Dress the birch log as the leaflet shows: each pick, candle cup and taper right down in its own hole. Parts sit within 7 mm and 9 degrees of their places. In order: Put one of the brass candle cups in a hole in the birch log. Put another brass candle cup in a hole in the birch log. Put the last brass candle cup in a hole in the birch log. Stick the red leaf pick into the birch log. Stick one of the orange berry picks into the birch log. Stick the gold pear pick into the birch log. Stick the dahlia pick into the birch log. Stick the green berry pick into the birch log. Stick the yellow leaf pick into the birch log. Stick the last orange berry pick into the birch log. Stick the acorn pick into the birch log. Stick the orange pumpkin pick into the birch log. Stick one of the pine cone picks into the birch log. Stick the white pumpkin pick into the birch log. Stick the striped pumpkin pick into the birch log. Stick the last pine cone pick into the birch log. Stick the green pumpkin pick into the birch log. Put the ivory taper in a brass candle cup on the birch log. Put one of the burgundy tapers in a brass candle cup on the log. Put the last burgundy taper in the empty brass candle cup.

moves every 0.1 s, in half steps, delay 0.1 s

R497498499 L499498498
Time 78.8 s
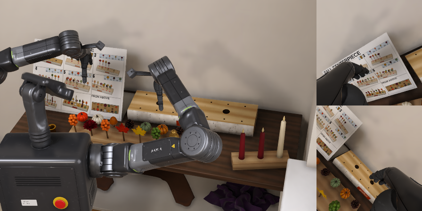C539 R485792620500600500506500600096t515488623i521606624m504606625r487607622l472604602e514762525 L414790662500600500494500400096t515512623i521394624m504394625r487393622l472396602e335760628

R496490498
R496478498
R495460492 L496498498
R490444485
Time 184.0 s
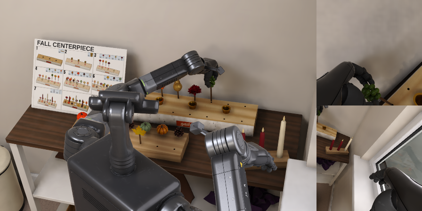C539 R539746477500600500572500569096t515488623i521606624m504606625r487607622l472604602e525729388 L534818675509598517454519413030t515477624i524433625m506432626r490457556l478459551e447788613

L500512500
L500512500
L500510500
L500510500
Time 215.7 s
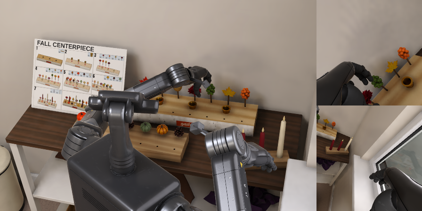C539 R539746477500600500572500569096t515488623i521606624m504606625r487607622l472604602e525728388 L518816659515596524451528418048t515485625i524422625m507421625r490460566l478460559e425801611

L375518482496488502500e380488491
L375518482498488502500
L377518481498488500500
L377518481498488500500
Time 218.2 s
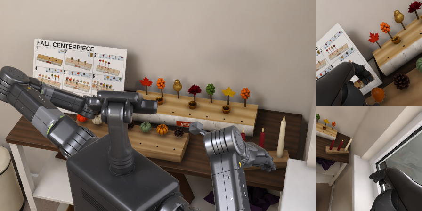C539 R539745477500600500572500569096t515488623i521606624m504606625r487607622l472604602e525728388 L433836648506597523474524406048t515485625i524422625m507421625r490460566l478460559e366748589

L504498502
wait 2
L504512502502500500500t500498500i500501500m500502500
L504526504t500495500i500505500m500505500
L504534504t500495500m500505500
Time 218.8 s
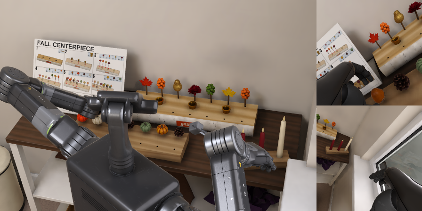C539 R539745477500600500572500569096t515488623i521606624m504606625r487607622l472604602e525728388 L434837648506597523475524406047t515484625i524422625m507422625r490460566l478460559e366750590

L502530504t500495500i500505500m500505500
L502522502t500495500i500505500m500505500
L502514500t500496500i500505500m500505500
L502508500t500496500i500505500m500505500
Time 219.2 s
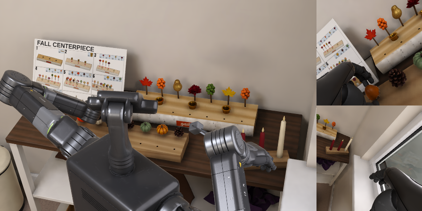C539 R539745477500600500572500569096t515488623i521606624m504606625r487607622l472604602e525728388 L434843648506597524475525406033t515478625i524429625m506429626r490460566l478460559e367754591

L502502500500500500500t500495500i500505500m500506500
Lt500499500i500501500m500501500
Lt501494498i499503499m500503498r500500499
Lt501489497i499505498m500505497r500500497l501500498
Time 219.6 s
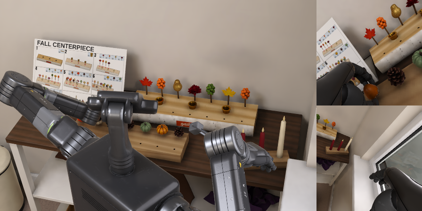C539 R539745477500600500572500569096t515488623i521606624m504606625r487607622l472604602e525728388 L434843648507597524475525406029t515475624i524432625m507431625r490460566l478460559e367754591

L502498500t501485496i499508498m499508497
L502490500r500500497l501500497
L504476500t501487497r500500497
L504456500m500507498r500500497l500500498
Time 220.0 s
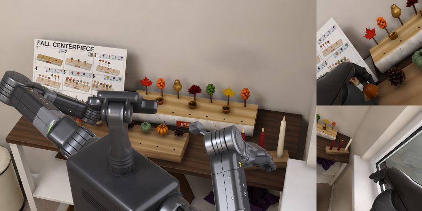C539 R539745477500600500572500569096t515488623i521606624m504606625r487607622l472604602e525728388 L434842648507597524475525406027t515474624i524433625m506432625r490460562l479460556e367753591

L506442503r500500497l500500498
L524436519
L546442537r500499497l500499498
L567458557
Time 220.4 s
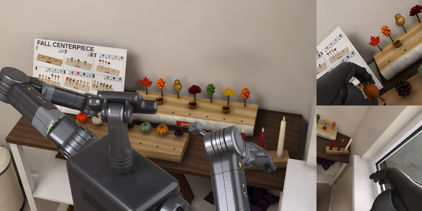C539 R539745477500600500572500569096t515488623i521606624m504606625r487607622l472604602e525728388 L439830652506597524475525406027t515475624i524433625m506432625r491459559l479460553e367749590

L578474570l500499498
L582486571r499499498l500499498
L578490566
L564492555
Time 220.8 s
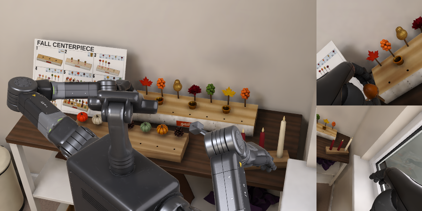C539 R539745477500600500572500569096t515488623i521606624m504606625r487607622l472604602e525728388 L452827664506597523475524406027t515475624i524433625m506432625r490459557l478459551e372770598

L553498542r500498499
L535504528
L522508516
L511506507
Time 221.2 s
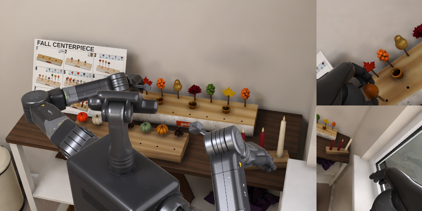C539 R539745477500600500572500569096t515488623i521606624m504606625r487607622l472604602e525728388 L460828670507597523475524406027t515475624i524433625m506432625r490457556l478458551e379783602

hold
L502500502
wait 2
L502502500
L500506502
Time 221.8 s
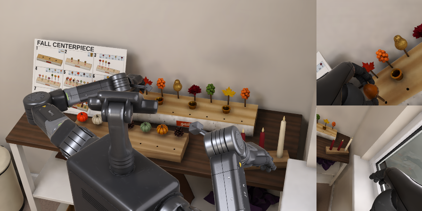C539 R539745477500600500572500569096t515488623i521606624m504606625r487607622l472604602e525728388 L460828670507597524475525406027t515475624i524433625m506432625r490457556l478458551e379784602

L500508502
L500510502
L502510500
L502512500
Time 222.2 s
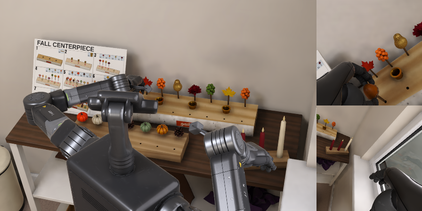C539 R539745477500600500572500569096t515488623i521606624m504606625r487607622l472604602e525728388 L460830671506597524475525406027t515475624i524433625m506432625r490457556l478458551e379785602

L504510500
L504510500
L504510502
L502512502
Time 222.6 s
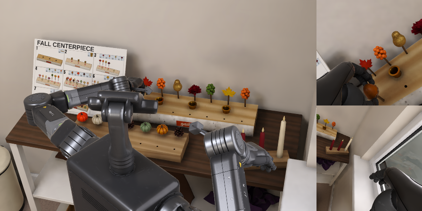C539 R539745477500600500572500569096t515488623i521606624m504606625r487607622l472604602e525728388 L460833671507597524475525406027t515475624i524433625m506432625r490457556l478458551e379786602

L502512500
L502512500
L502510500
L502512502
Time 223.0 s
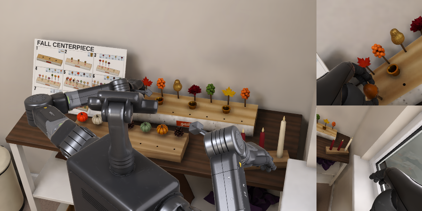C539 R539745477500600500572500569096t515488623i521606624m504606625r487607622l472604602e525728388 L460835670507597524475525406027t515475624i524433625m506432625r490457556l478458551e380787602

L502510502
L502512500
L502510500
L502512500t500487497i498507498m500506498
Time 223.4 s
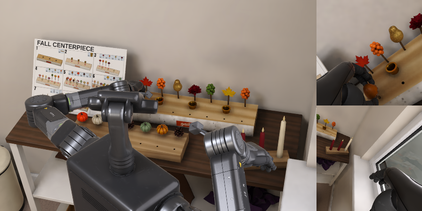C539 R539745477500600500572500569096t515488623i521606624m504606625r487607622l472604602e525728388 L460837671507597524475525406027t515475624i524433625m506432625r490457556l478458551e380787602

L502510500
L502512500
L502508500
hold
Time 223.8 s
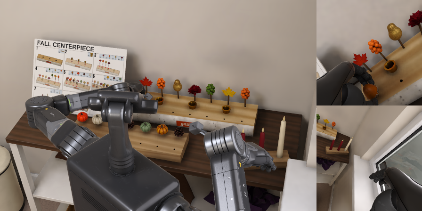C539 R539745477500600500572500569096t515488623i521606624m504606625r487607622l472604602e525728388 L460839671507597524475525406027t514475624i523433625m506432625r490457556l478458551e380788601

L502502500
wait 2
Lt500493499i500504499m500503499
Lt500501500i500501500m500501500
Li500499500m500499500
Lt500501500i500498500m500498500
Lt500502500i500498500m500498500
Lt500503500i500497500m500497500
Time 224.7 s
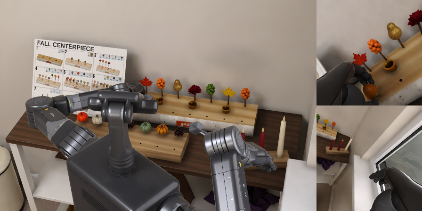C539 R539745477500600500572500569096t515488623i521606624m504606625r487607622l472604602e525728388 L460840670507597524475525406031t514476624i524431625m506430625r490457556l478458551e380788601

Lt500508500i500492500m500492500r500502504l500501501
Lt501512500i500487500m500488500l501502505
Lm500490500r500502507l500501504
Ll500501503
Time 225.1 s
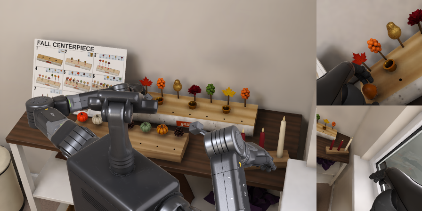C539 R539745477500600500572500569096t515488623i521606624m504606625r487607622l472604602e525728388 L460840670507597524475525406051t515486624i524420625m506420625r490459559l479460554e380788601

Lr500500504l500500502
Lr500500502
Lr500500502l500500502
hold
L504492502r500500502l500500502
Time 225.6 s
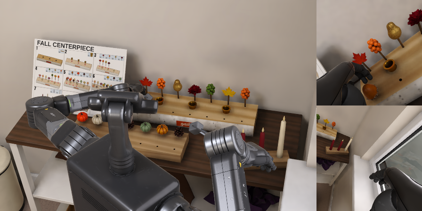C539 R539745477500600500572500569096t515488623i521606624m504606625r487607622l472604602e525728388 L460840670507597524475525406058t515490624i524417625m506417625r490459565l478460558e380788601

L504480502
L502462500l501500501
L500442500
L481432496
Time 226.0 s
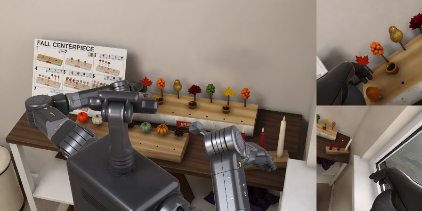C539 R539745477500600500572500569096t515488623i521606624m504606625r487607622l472604602e525728388 L460834670507597524475525406058t515490624i524417625m506417625r490459566l479460559e379786602

L451434489
L417452479
L399476475
L390498472e462344444
